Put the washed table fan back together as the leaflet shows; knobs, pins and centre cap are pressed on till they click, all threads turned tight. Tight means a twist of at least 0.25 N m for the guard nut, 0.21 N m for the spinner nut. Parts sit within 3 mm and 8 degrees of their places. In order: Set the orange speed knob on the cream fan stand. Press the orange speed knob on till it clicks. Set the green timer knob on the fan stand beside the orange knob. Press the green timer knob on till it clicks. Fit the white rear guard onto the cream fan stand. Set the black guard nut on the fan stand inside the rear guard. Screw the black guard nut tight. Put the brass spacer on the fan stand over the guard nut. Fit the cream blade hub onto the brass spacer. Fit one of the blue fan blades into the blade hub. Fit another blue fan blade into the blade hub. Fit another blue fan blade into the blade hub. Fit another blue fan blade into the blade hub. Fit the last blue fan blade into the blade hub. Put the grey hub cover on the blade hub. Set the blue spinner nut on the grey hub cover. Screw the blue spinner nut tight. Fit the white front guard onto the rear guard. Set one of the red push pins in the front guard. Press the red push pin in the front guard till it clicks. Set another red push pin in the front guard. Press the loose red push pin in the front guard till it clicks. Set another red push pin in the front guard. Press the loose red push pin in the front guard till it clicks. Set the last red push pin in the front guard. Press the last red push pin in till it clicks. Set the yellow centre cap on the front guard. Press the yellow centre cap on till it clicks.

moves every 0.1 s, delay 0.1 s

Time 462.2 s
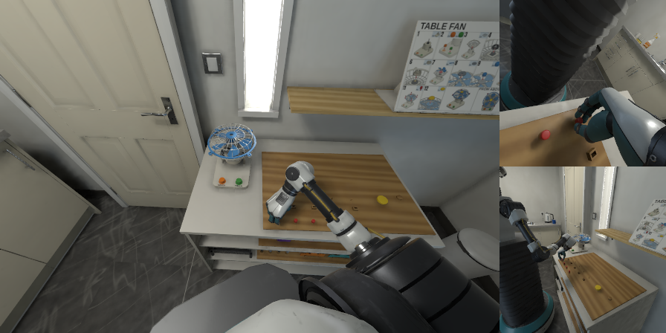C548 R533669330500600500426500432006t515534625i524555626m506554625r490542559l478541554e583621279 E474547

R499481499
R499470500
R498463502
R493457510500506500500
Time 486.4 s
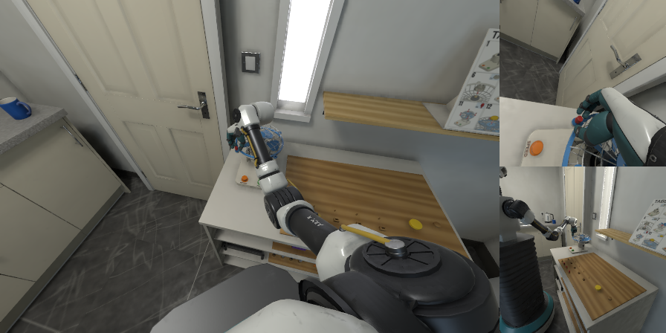C549 R490632396500600500420500560021t515529624i524565626m506565625r490539563l478540557e529611311 E474547

R500478499r500502503l501499503
R500475499l501499502
R499480499r500500502
Rr500500501
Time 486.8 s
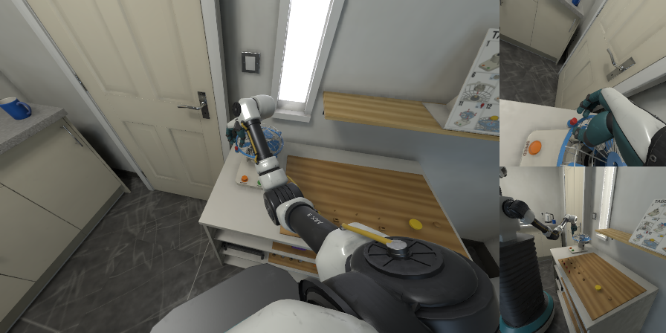C549 R491625396500600500420500560026t515526625i524567625m506567625r490540565l479539559e528609313 E474547

hold
R500499498
hold
R499499498499500499500
R496505500497500494500
R493510502495500489500
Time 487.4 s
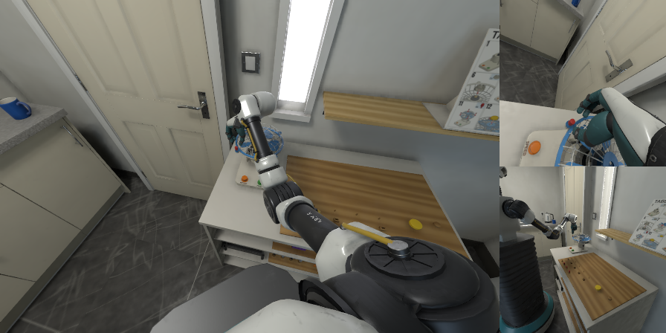C549 R490624396501600499420501560026t515526625i524567625m506567625r490540566l479539560e527608314 E474547

R492513502495500489500
R494511500497500491500
R498510498
R501507498
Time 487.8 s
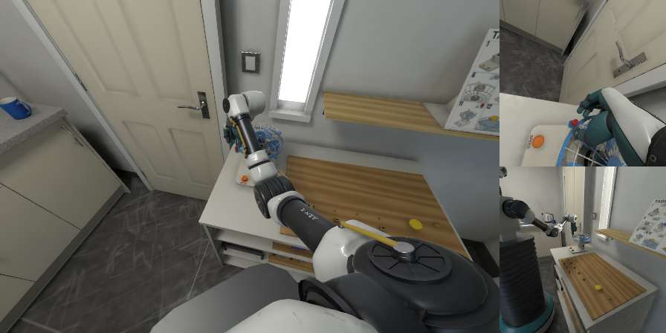C549 R489629396513599494421514560026t515526625i524567625m506567625r490540566l479539560e521604315 E474547

R502505498
R501501499
hold
Rt500506500i500496500m500495500
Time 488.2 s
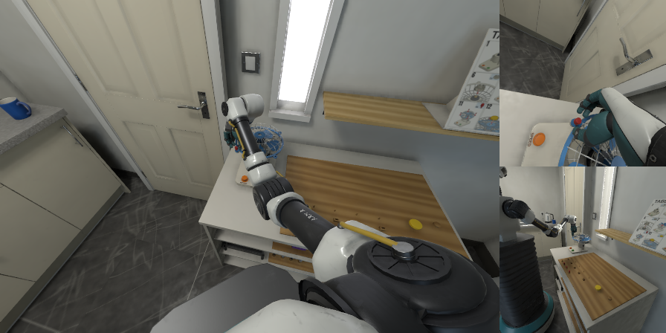C549 R489631396514599494421515560026t515526625i524567625m506567625r490540566l479539560e521605314 E474547

hold
Rt500506500i500495500m500495500
Rt500505500i500495500m500495500
Rt500505500i500495500m500495500
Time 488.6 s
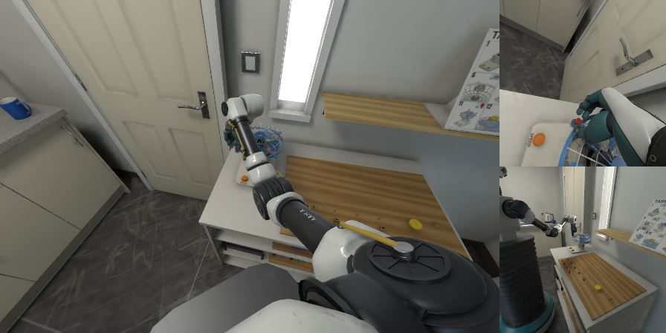C549 R489631396514599494421515560016t515532625i524563625m506563625r490540566l479539560e521605314 E474547

Rt500505500i500495500m500495500
Rt500500499i500495500m500495500
Ri500495500m500495500
Ri500500499m500494500
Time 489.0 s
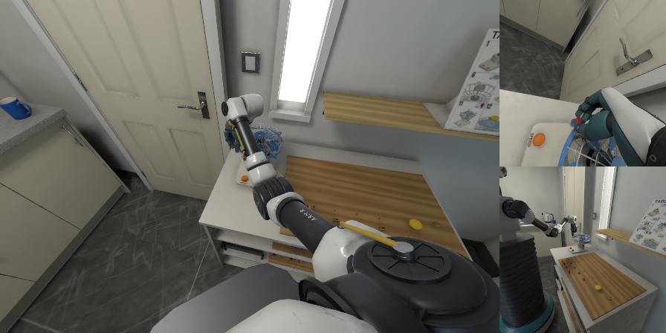C549 R489631396514599494421515560007t515535625i524558626m506557626r490540566l479539560e521605314 E474547

Rt500505499i499498499m500499499
Rt501514496i499496498m500497497r500500498l500500498
Rt501517495i498493498m499496497r500500497
Rl501500497
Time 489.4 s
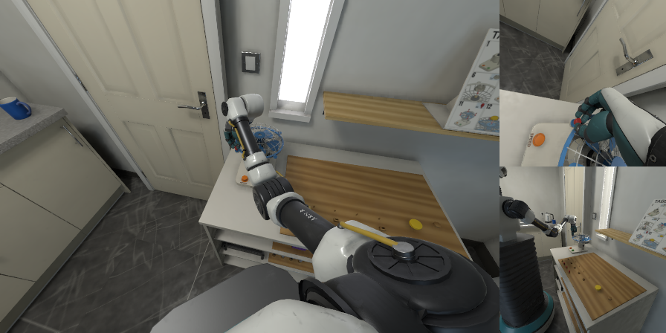C549 R489631396514599494421515560005t515535624i524557625m506554625r490540566l479539559e521605314 E474547

Rt501512496i498491497r500500497
Rm500496498r500500497l501501498
Rt501508498i499492497m500498499l500500498
Rt501504499i499494498m501500500r500500497l500500498
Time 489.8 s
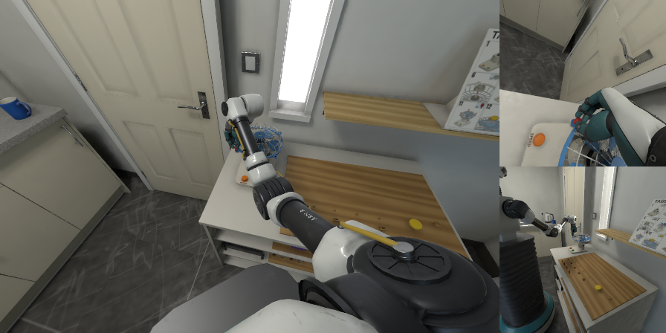C549 R489631396514599494421515560002t515537624i524557625m506553624r491540561l479540556e521605314 E474547

Rt501505499r499501498l500501498
R500499498500500501500
R501499497501500504500
R503499497503500506500m500501500r500501501l500500501
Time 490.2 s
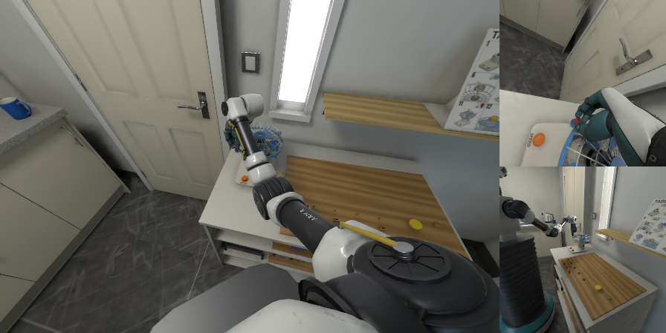C549 R489631396513599494421514560003t515537624i524557625m506553624r490541559l479541553e522605314 E474547

R503499497503500507500
R504499497503500507500l500499501
R503499497503500507500r500500501
R503499497503500506500l501499501
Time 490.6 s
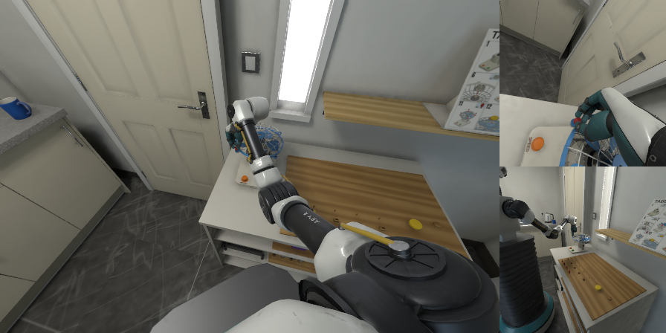C548 R490631396504600498420505560003t515537624i524557626m506554624r490541560l478540555e527609312 E474547

Rm500500501r500500501
hold
hold
R500501498
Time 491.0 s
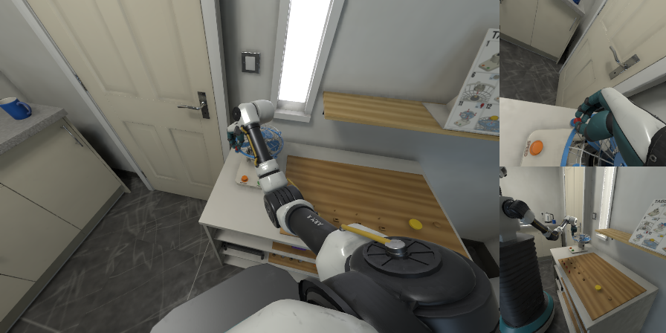C548 R490631396500600500420500560003t515537624i524557626m506554625r490541561l479540555e529611312 E474547

R500503498
R500505498
R500507498
Rt501506498i498493497
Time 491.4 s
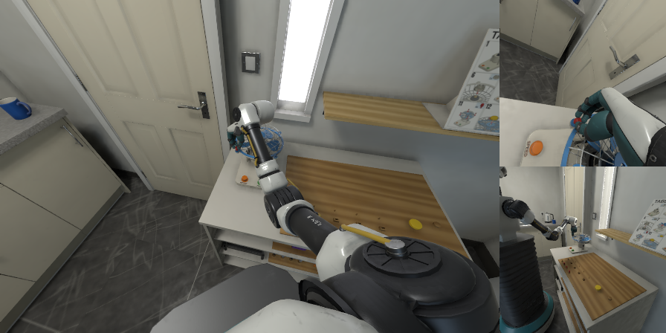C548 R490631396500600500420500560003t515537624i524557626m506554625r490541561l479540555e529611312 E474547

Rt502507498i498492497m500499500
R500505498t502508497i498491497r500500499l500501499
Rt502509497m500498499
Rt502511496i498490496r500501498
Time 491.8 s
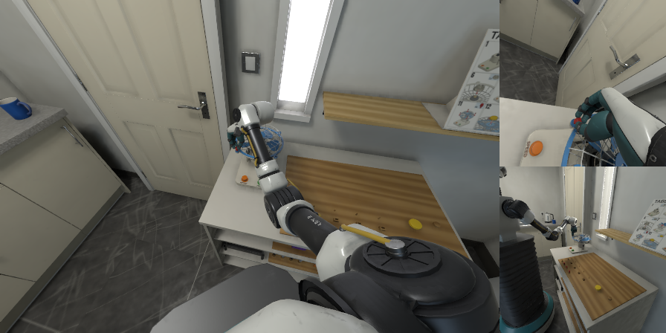C548 R490632396500600500420499560003t515537624i524556625m506553624r490541560l479540555e529611312 E474547

R501505498
R502506498t503513496i498489496m500498499l500500498
R503508497
R502510497t503515495i497488496m500497499r499500498l500501498
R502511497
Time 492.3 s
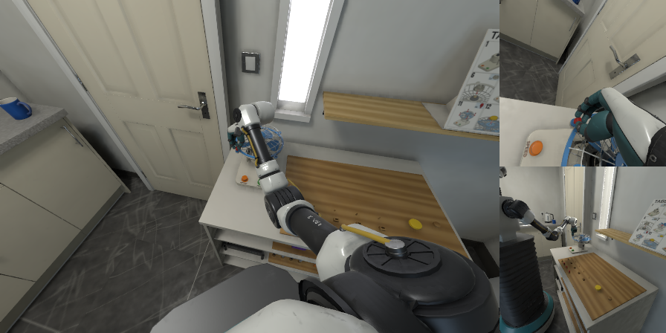C548 R491632397499600501420499560002t515538623i525557625m506554624r490542559l478541553e530611312 E474547

Rt504516494i496486494m500495498r500501498
hold
Rt503517494i497489496m499493497l500500499
hold
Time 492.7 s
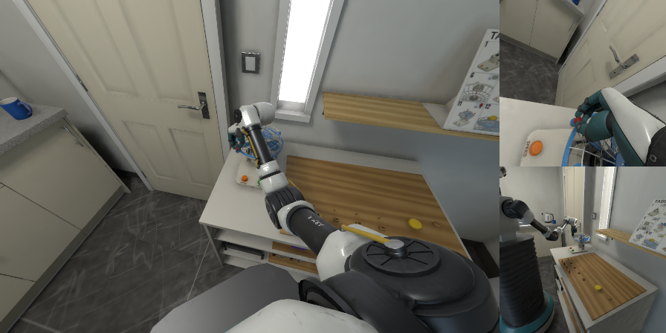C548 R491632397499600501420499560002t514538623i524557625m506553624r490543557l478542552e530611312 E474547

R501509498t503521491i497488495m499491495
R500506498t504522491i497487495l501500501
R500503499t504522490i497486494r500499501
R499500499t504522490i496484493m500495498
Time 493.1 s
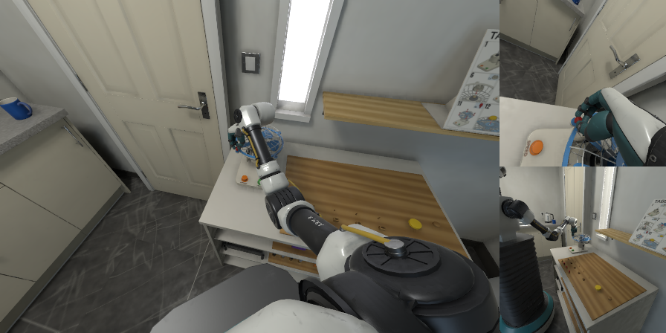C548 R491632396499600501420499560000t514540623i525558626m505548621r490543557l478541552e529611312 E474547

R498497499t503517493i497487495m500498500
R498497499t501506498i499495499m500499500r500501499
Rt500499500i500501500m500502500
R499498499t500497500i500503500m500504500
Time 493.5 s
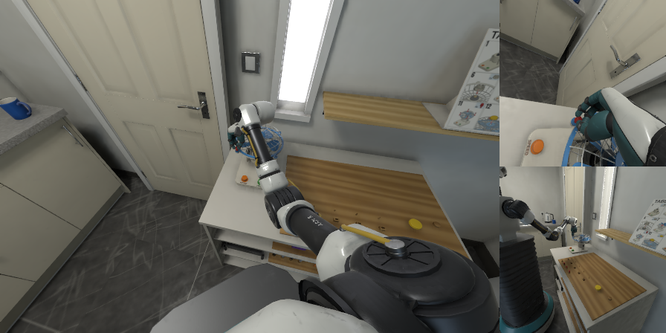C548 R491632396500600500420500560000t514539623i525559626m505547622r490543557l479541552e529611311 E474547

Rt500496500i500505500m500505500
hold
hold
Rt500498501i499500500m500505502r500499502l500499502
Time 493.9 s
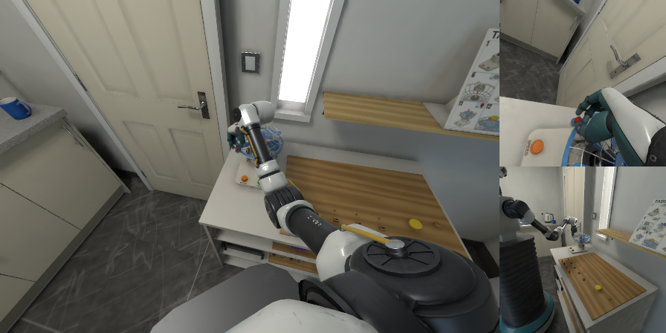C549 R491632396500600500420500560008t514535623i525563626m505552621r490543557l479541552e529611311 E474547

R500497499t501498501m501507503r500497504l500498503
R500492499t501497501m501507503r500497504l500499502
R500487499t501504500i500493499m501499502r500499507l500499506
R499488498m501497501
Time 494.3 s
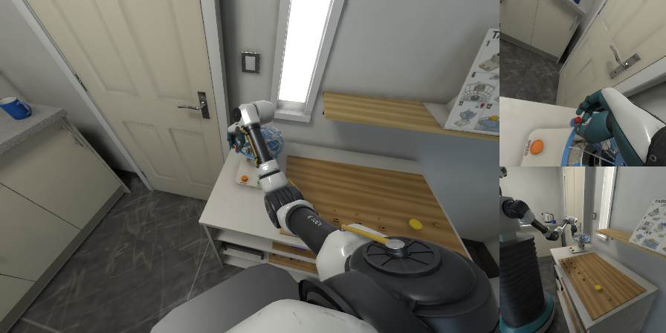C549 R491631396500600500420500560013t515533624i524563626m506559624r490540561l478540555e529610312 E474547

Rt500505500i500493499
Rt500504500i500495500m500495500
Ri500496500m500495500
Rt500504500i500496500m500495500
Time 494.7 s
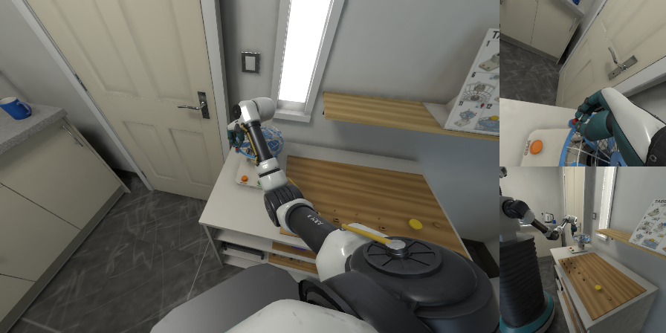C549 R491629396500600500420500560002t515538624i524555625m506555625r490541566l478539560e529610312 E474547

Rt500504500i500496500
Rt500500499i499500500m500499500
Rt501511496i498494498m499494497r500500499l501500499
Rt503524489i496488495m498488493r500500497l501500497
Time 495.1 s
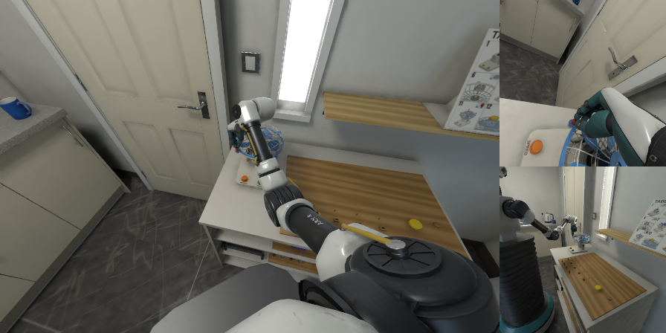C549 R491629396500600500420500560000t515541624i524551626m507551626r490541566l478539560e529610312 E474547

Rt503528487i496486494m498486492
Rt502518493i498490496m501492496r500500497l501500497
R499499499t502507497i500493497m502499499r500500497l501500497
R498502498t499498500i502497499m500503501
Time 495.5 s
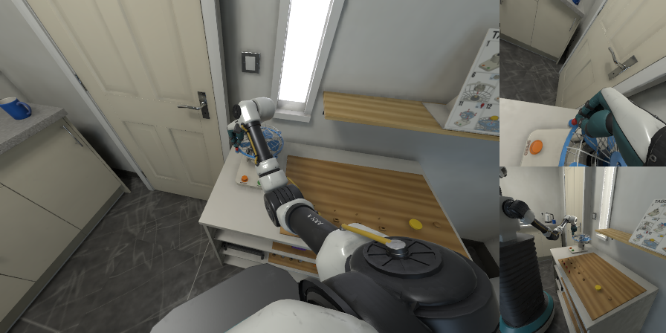C549 R491629396500600500420500560000t516546623i523553626m506546623r491541563l479539556e529610312 E474547

R498503498t498497500i500498499r499500497l500500498
R498504498l500501498
R499503498m500502501r499501499l500501499
Rt499499500l500501500
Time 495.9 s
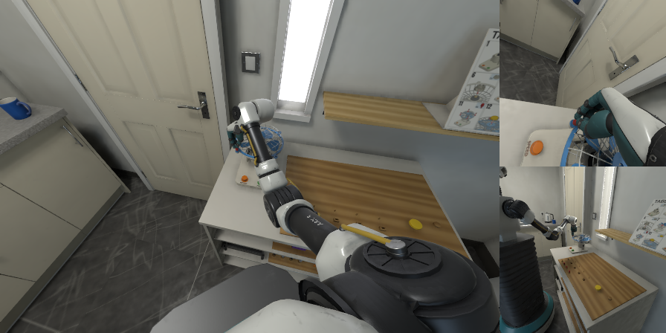C549 R490630396500600500420500560000t516544622i524552626m506548624r490540559l479540553e528610312 E474547

Rl500500501
Rt499498500m499502501r500501501
Rt500504498i499495499m499499500r500500501
Rt502519491i497488495m499492496
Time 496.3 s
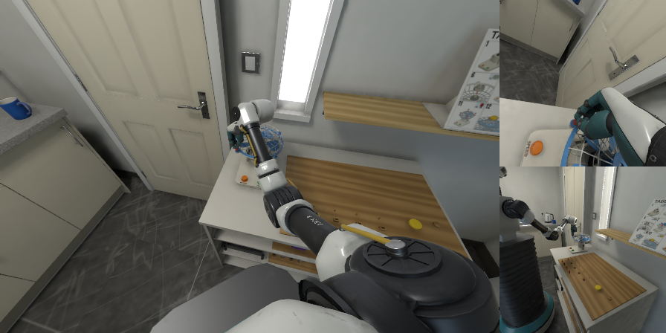C548 R490630396500600500420500560000t516545622i524552626m505548624r490541560l478540554e528611312 E474547

R500501498t504532481i494481490m499485490r500500499l500500499
R501500497t505532481i494481490r500501498l500501498
Rt505529482i494483491r500501497
Rt504522486i495484492m499495497l500501498
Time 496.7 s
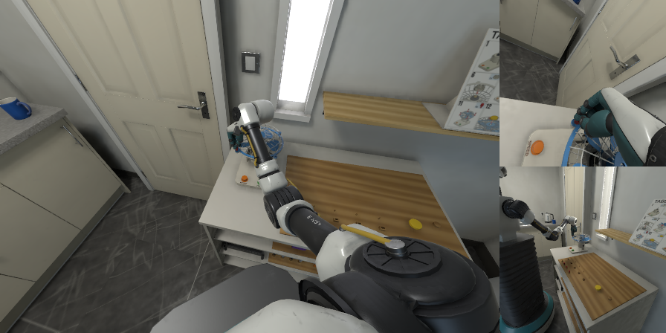C548 R490631395500600500420500560000t515553619i523550625m505539618r490542558l478541553e529611311 E474547

Rt503516492i496486494m500499501r500501497l500501498
Rt502509496i498490495m500502502l500501498
Rt503511495i498488495m500502502
R500498499t503512494i498486494m500501501r500501499
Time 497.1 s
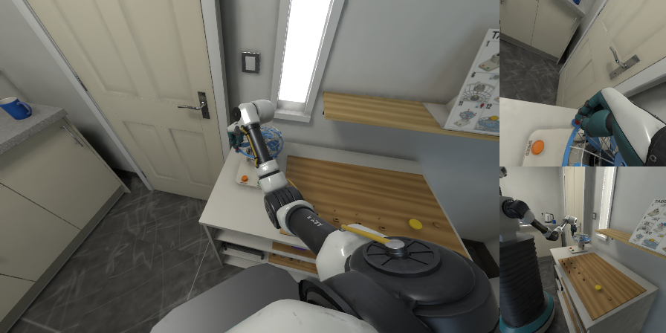C548 R491630395500600500420500560000t515552620i523551625m505539618r490543556l478542551e529611311 E474547

R500494499t502506498i497491497m500503503
R500490499
R500487499t502502499i498492497m501504503
R499489498t501500500i498493497m500506503r500500501l500499501
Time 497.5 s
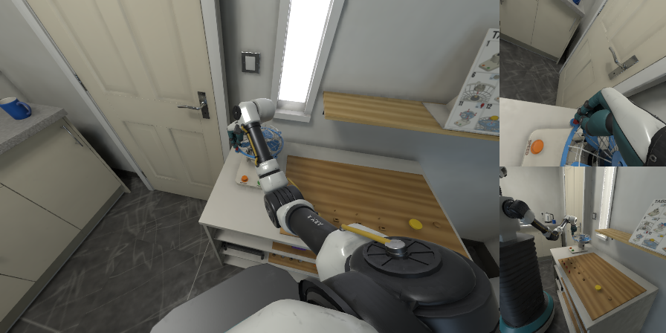C549 R491628395500600500420500560000t515552620i524552626m505540619r490543555l478542550e529610312 E474547

R499493498t500490502i499502499m501514505r500500503l500500503
Rt500480504i501510500m501522506r500499506l501498507
Rt499476504i500514500m501525506r500498505l501498505
Rt498477505i500510500r500499504
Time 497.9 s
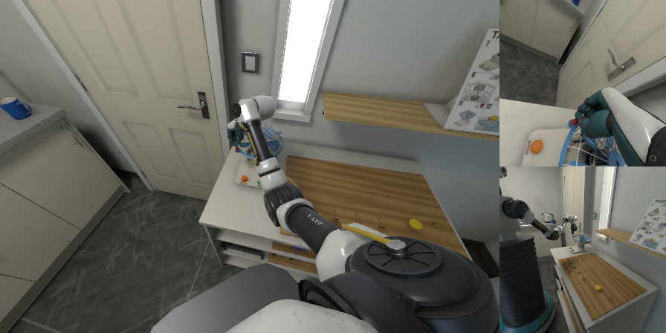C549 R491627395500600500420500560006t516538623i525561626m506557624r490542561l478540556e529610312 E474547

Rl500500502
Rr500500502l500500502
Rm500501500r500500502
Rr500500502
Rl501500501
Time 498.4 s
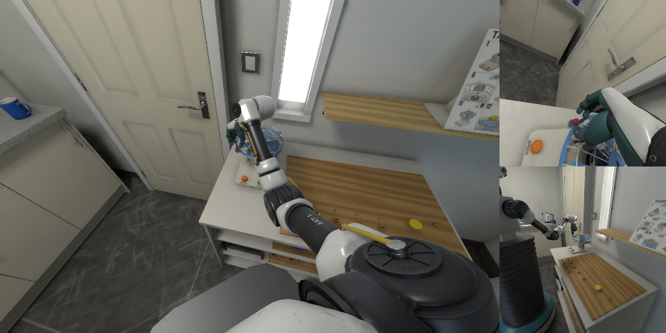C549 R491627395500600500420500560024t515527625i524566626m506566625r490541565l479540559e529610312 E474547

Rr500499501
Rr500499501
Rl500499501
Rr500499501
hold
R500498499499500499500
R498500503494500496500
R496502506490500494500
R495504506489500493500
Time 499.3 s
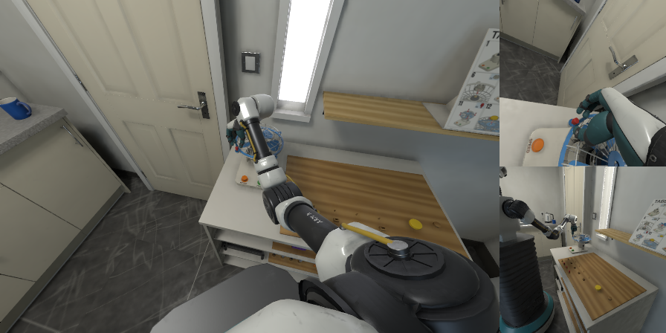C548 R490627396503600496420505560024t515527625i524566626m506566625r490540566l478539560e528609313 E474547

R497506503491500494500
R499506500
R500506498
R500503497500500500500
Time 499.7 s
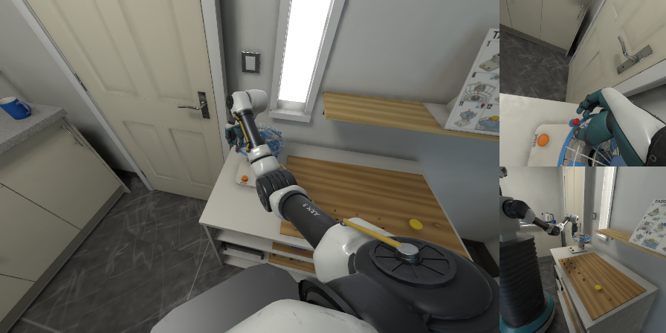C549 R490630397509598485421516559024t515527625i524566626m506566625r490540566l478539560e523601318 E474547

hold
hold
Rt500506500i499493500m500496501
hold
Rt500506500i500493500m500495500
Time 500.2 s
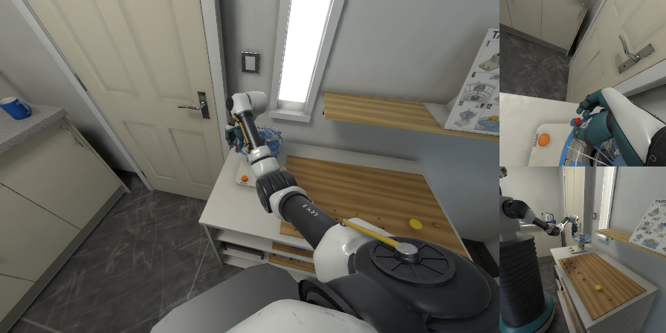C549 R490631397509598485421516559019t515530625i524563626m506564626r490540566l478539560e523602317 E474547

Rt500505499i500493499m500494499
Rt500505500i500493500m500494500
Rt500505500i500494500m500495500
Rt500502500i500499500m500495500
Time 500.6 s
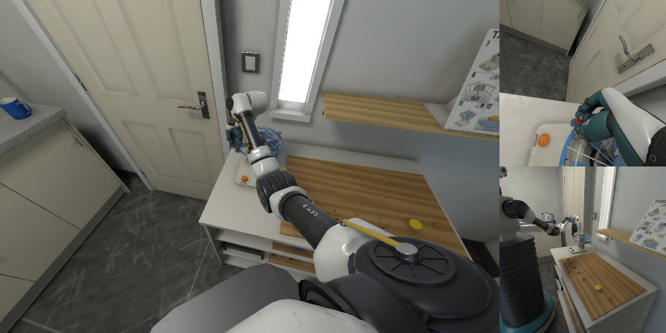C549 R490631397509598485421516559006t515536625i524555626m506558626r490540566l478539560e523602318 E474547

R500499499t500499500m500494500
Rt500503499i499497499m500499500
Rt501510497i499493498m500498498r500500499l501500499
Rt501511497r500500498l501501498
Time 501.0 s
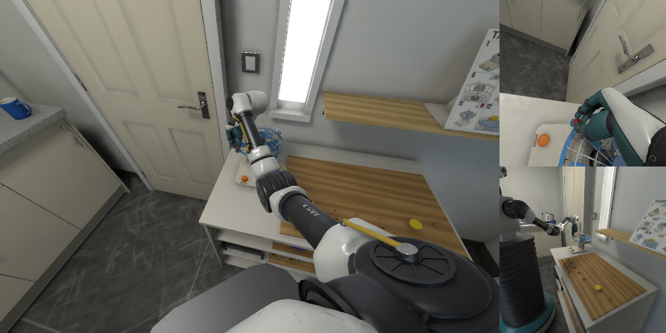C549 R490631397509598485421516559003t515536625i524554626m506554626r490540566l478539560e523601318 E474547

Rr500500497l501500497
Rm500497498
Rt501508497i498495498r500501498l500500498
Rt501509497i498494498m500496498r500501498
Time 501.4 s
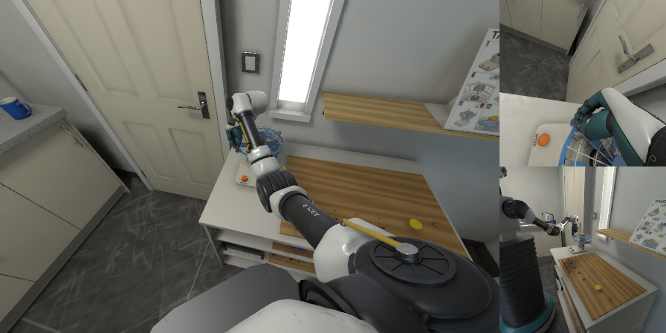C548 R490631397509598485421516559000t515539624i524552626m506555625r490540563l479539557e523601318 E474547

R499499498501500500500t501510497m500495498l500501498
R500500497503500501500t501510497i499494498r500501498
R500500495506500501500t502510497m499495498l500501498
R500500494508500501500t502511496i498494498m499494497r499501498
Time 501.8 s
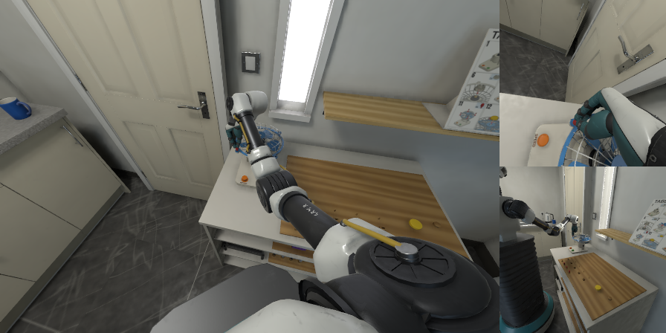C549 R490630397508599488421514559000t515542623i524550625m507554625r490541561l479540555e524603316 E474547

R500500494509500501500t502512495i498494497
R500500495509500502500t502513495i498493497m500493496r500500498l500500499
R500501495508500502500t502514494
R500501496t502515494i498493497m499492496l500501499
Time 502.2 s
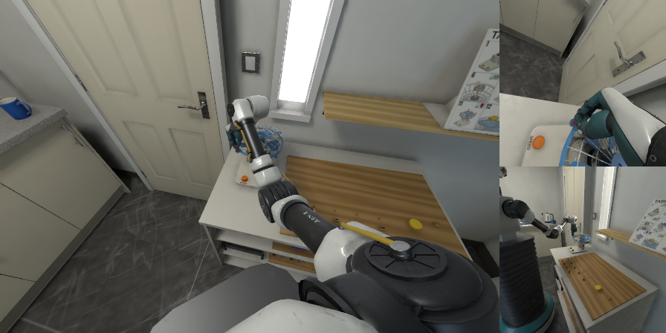C548 R490630396506600499421506561000t515542623i524549625m506554625r490542559l478541553e526609312 E474547

Rt502516493i497492496m499491495r500501499l500501499
Rt502517493r499501499l500501499
Rt503518492i497492496m500490495r499501498
Ri497491496l500500499
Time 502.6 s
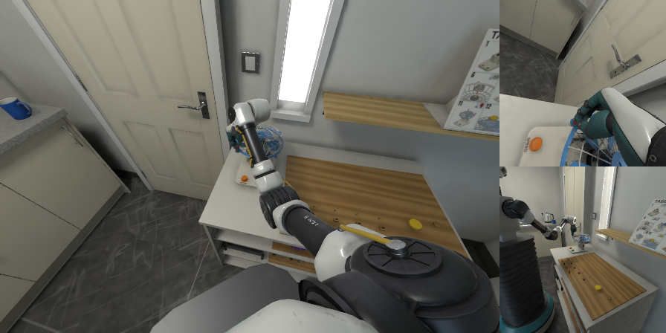C548 R490630396506600502421504561000t515543623i523549625m506554625r490542558l478541552e526610311 E474547

R499502498t503516493i498492497m499491495
R500506497t502514494i498492497m499492496
R500507497t502513495i498493497
Rt502512495m500493496
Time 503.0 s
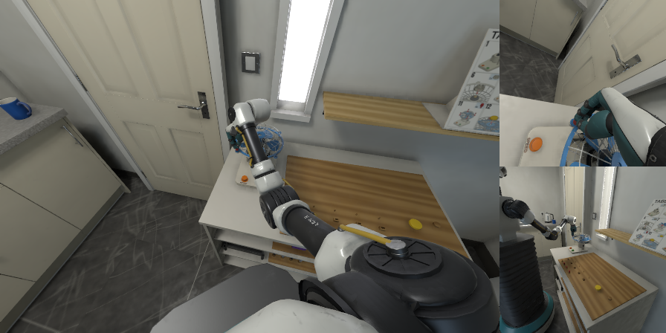C548 R490630396506600502421503561000t514543623i524549625m506554625r489543556l478542551e526611311 E474547

Rt502511496i498494498l501500499
Ri498494498m500494497
hold
R500507498t502510496
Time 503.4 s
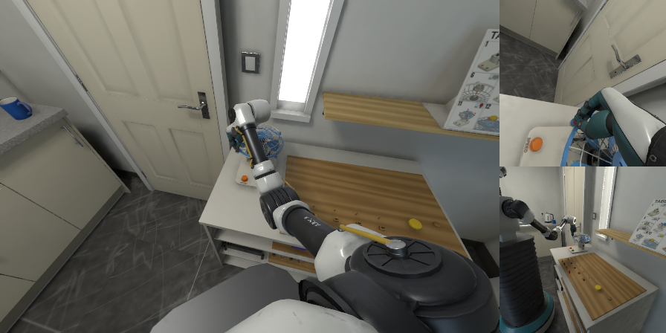C548 R490631396505600502421503561000t514543623i523549625m506554625r489543556l478541551e526611311 E474547

R500510498
R501513498
hold
Ri499495497
hold
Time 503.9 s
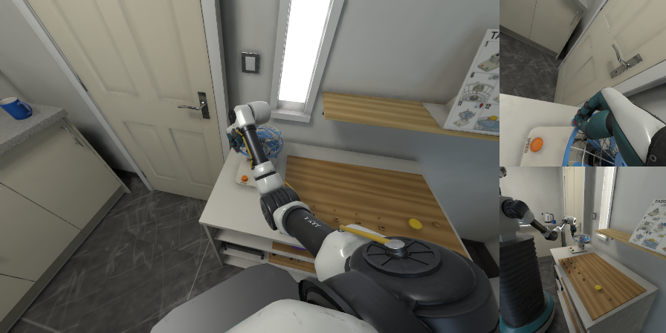C548 R490632396505600502421503561000t514543623i523549625m506554625r489543556l478541551e526611311 E474547

hold
R501510498i498495498
R500512498
hold
hold
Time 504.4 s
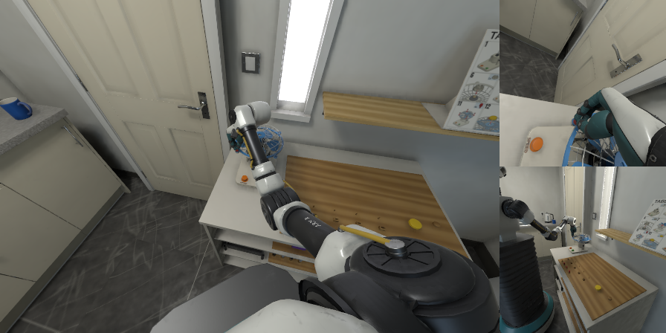C548 R490632396505600503421503561000t515543623i524550625m506554625r489543556l478541551e526611311 E474547

R500507498
R500502498
R500498499
R500493499t502509497m500495497
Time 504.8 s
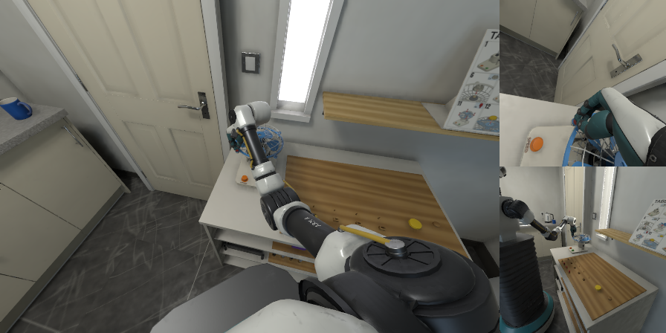C548 R491632396505600502421503561000t515543623i524550625m506554625r489543556l478541551e526611311 E474547

R500487499t501503498i499500499m500499498r500500502l500499501
R500481499501500500500t501492501i501509501m501507500r501497504l501499503
R501479498t501483502i500516501m501514502r501498508l501498507
R500481498t500483502i501515500l500499505
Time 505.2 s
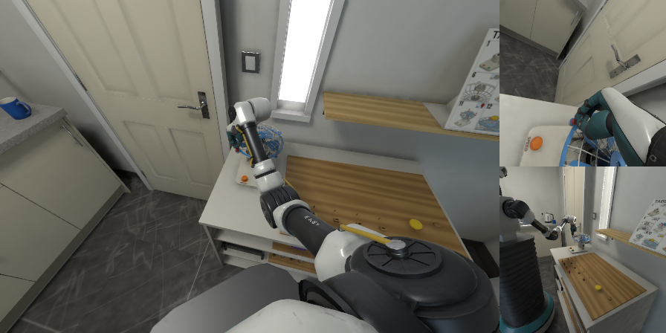C549 R491629395506600501421504561000t515543622i524552625m506555624r490542558l478541552e526610311 E474547

R500487499i500509500m500507501r500500505l500499503
Rt500496500l500500502
hold
Rr500500501l500500502
